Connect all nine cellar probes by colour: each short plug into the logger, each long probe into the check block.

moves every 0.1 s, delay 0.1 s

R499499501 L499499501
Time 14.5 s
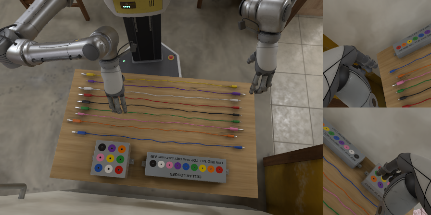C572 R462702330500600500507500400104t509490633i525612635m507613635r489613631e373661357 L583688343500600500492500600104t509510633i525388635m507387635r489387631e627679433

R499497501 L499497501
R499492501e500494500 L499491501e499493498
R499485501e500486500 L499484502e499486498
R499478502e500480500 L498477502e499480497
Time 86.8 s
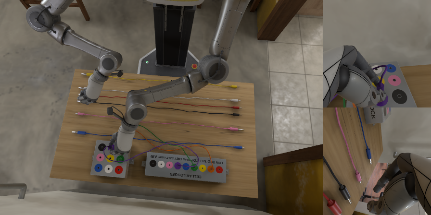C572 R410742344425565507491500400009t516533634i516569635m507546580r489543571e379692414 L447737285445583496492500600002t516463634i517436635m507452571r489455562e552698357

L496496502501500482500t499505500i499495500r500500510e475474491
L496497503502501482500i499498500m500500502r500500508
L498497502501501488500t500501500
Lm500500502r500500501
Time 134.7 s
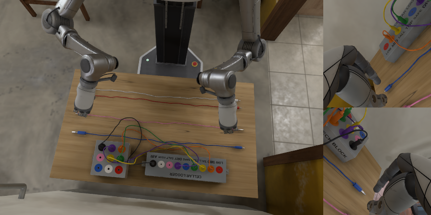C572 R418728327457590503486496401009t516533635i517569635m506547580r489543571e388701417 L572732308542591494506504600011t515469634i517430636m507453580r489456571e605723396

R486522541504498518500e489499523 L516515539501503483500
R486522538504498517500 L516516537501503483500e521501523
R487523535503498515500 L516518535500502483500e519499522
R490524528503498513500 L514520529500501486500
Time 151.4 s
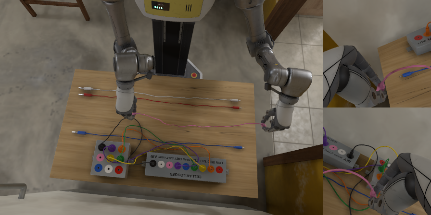C572 R472722317512599494477497403001t517539634i517563635m507548569r489545562e457736403 L608729306483598499493500600003t516463634i517436635m507452570r489454562e615728405

R516488492497502481500e496499496
R517490491496501481500t500504499i501496499e495500499
R517491491496501481500t500505499i501495499e495500502
R518493490496501482500t500506498i501494498e494501502
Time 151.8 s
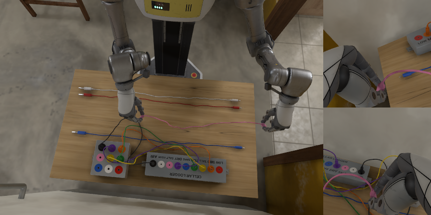C572 R481717313537592489474498403001t517539634i517563635m507548569r489545562e456735401 L608729306483598499493500600003t516463634i517436635m507452570r489454562e615728405

R523494487497501485500t500508498i501492498m500500499r500501499e490499497
R528494482497501488500t500509497i501491497e486496487
R533493474498501493500t501510497i502490497e481491472
R536494468t501512496i502489496e477485458
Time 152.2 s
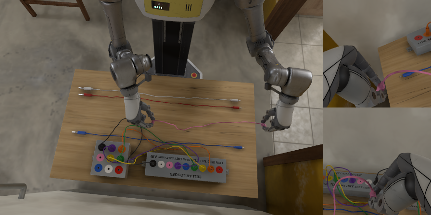C572 R492714305554582485473500404000t517539634i517563635m507548569r489546561e452735399 L608729306483598498493500600003t516463634i517436635m507452570r489454562e615728405

R532495460t501512496e474477449
R525496455t501512496i501488496m500500499r500500499e472471447
R516497452t501512496e473468449
R508501451t501512496e485473459
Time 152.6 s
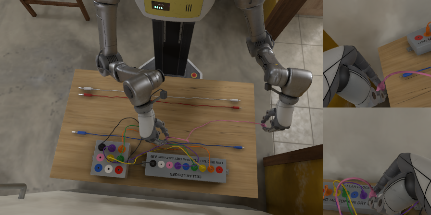C572 R505712288555582485472500404000t517539634i517562635m507548568r489546560e441726379 L608729306483598499493500600003t516463634i517436635m507452570r489454562e615728405

R503512455t501512496e498483475
R501524462t501513496e499489486
R499533476t501513496e497497497
R498537488t501513496e493501503
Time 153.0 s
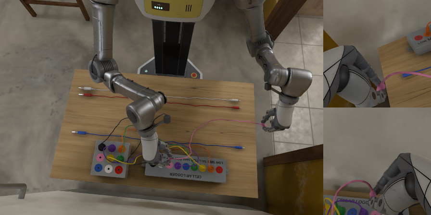C572 R507719270555582485473500404000t517539634i517562635m508548568r489546560e437717367 L608729306483598499493500600003t516463634i517436635m507452570r489454562e615728405

R498535496t501512496e495504507
R498530499t501512496
R498524500t501512496
R499519501t500508498i501493498
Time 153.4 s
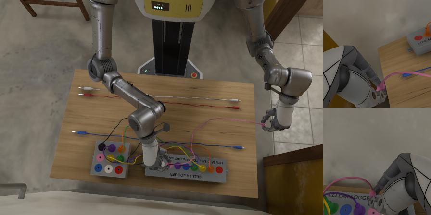C572 R507733267555582484473500404000t517539634i517562635m508548568r489546560e436718369 L608729306483598499493500600003t516463634i517436635m507452570r489454562e615728405

R499511501t500504499i501496499
Rt500504499m499500501r500500501
Rm499500502r500499502
hold
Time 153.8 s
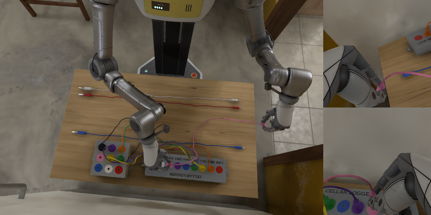C572 R506738267555582484472500404001t517539634i518563635m507548568r489546560e436720371 L608729306483598499493500600003t516463634i517436635m507452570r489454562e615728405

hold
R500503502t501508498i501493498m500500501
R501508502t501512496i501488496
R500509502t502514495i502487495m500500499r500501499
R499507501t501513495i502487495
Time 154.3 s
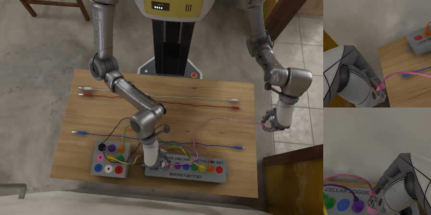C572 R507739267555582484472500404000t517539634i517563635m507548570r489545562e437721372 L608729306483598499493500600003t516463634i517436635m507452570r489454562e615728405

R499506501t501513496
R499505501t501513496
R499504502t501513496m500500499r500500499
R499503502t501514496
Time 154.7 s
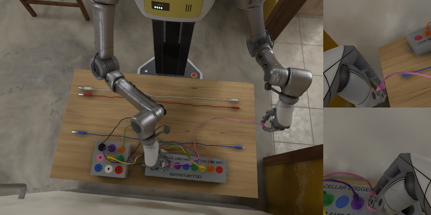C572 R507742267555582484472500404000t517539634i517562635m507548569r489546561e437721373 L608729306483598499493500600003t516463634i517436635m507452570r489454562e615728405

Rt501514496
R499499501t502517494i503485495
Rt502520492i503482493
Rt502523491i503479491
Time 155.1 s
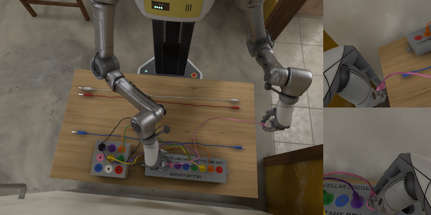C572 R507743268555582484472499404000t517540634i518562635m507548568r489546560e438722373 L608729306483598499493500600003t516463634i517436635m507452570r489454562e615728405

Rt502514495i502485495m500501499
Rt501514495
Rt501512496i502487496
R499502501t501513496
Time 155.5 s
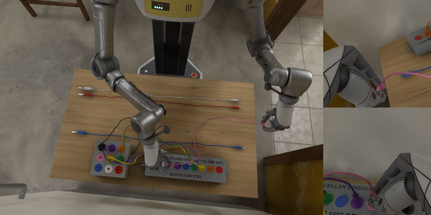C572 R507743268555582484472500404000t517540634i518562635m507549567r489546560e438722373 L608729306483598499493500600003t516463634i517436635m507452570r489454562e615728405

R499504502t501513496m500500501
R499506502t502514495i503485494
R500507502t502518493i503482493
R500507501t502521491i503480491
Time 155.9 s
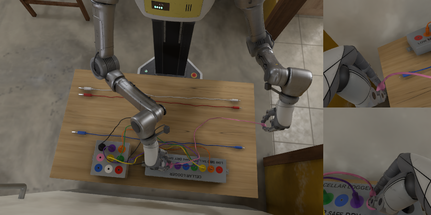C572 R507744268555582483472499404000t517540634i517562635m507549567r489546560e438722373 L608729306483598498493500600003t516463634i517436635m507452570r489454562e615728405

Rt503524490i504477490
Rt503526488i505475488
Rt503529487i505472486
Rt502522491i504479491
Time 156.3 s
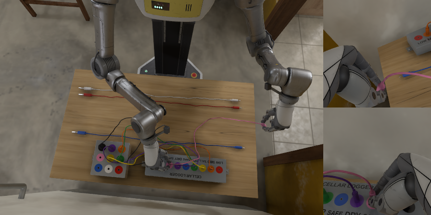C572 R507744268555582483472499404000t517541634i517562635m507549568r489546560e438722374 L608729306483598499493500600003t516463634i517436635m507452570r489454562e615728405

R499500501t501507498i501493498
R500498501501500501500t500499500i499500500
R502497500503500507500t500499500i498500500e501491487
R503497500504499514500t500499500i499500500e499483475
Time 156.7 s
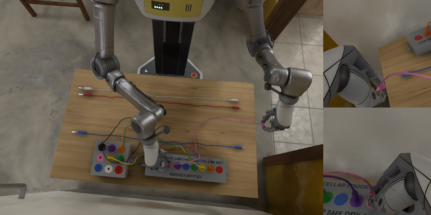C572 R507744268555582484472500404000t517540634i518563635m507549568r489546560e438722373 L608729306483598499493500600003t516463634i517436635m507452570r489454562e615728405

R503498500505500518500i499501500e500478469
R503499500505500517500t500499499i500502499
R502498500503500511500t500499500
Rt500499500
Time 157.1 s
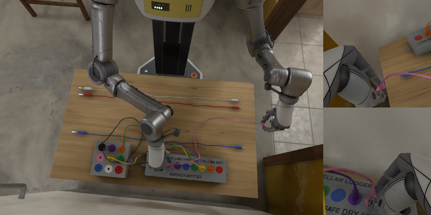C572 R507744267535593490472500404003t516538634i517564635m507549568r489546560e438715363 L608729306483598499493500600003t516463634i517436635m507452570r489454562e615728405

Rt500499500i499500500
Ri500499500
Rt500499500i500500501m500500502r500498504
R500500500t500499500i500501500m500497505r501497507
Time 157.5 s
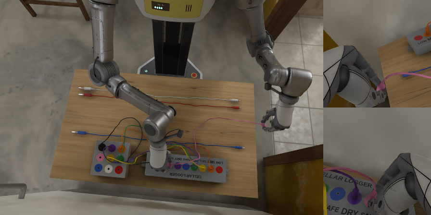C572 R507744267531594491472500404005t516536634i517565635m507549568r489546560e439714362 L608729306483598498493500600003t516463634i517436635m507452570r489454562e615728405

R501500500t500500501m500498512r501498510
R501499501t500503501i500496500
Ri500497501r500500504
Rt501505500i500496500
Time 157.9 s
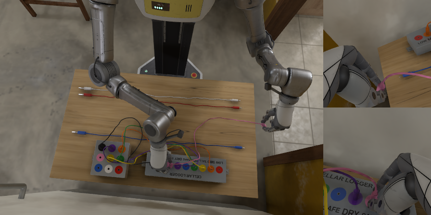C572 R508744267532594491472500404004t516536634i517566635m507546578r490544570e440714362 L608729306483598499493500600003t516463634i517436635m507452570r489454562e615728405

Rt500503499i500498499
Rt502517494i503484494m500500498r500500499
Rt504531486i506470486m500500496r500500497
Rt505540479i508462478
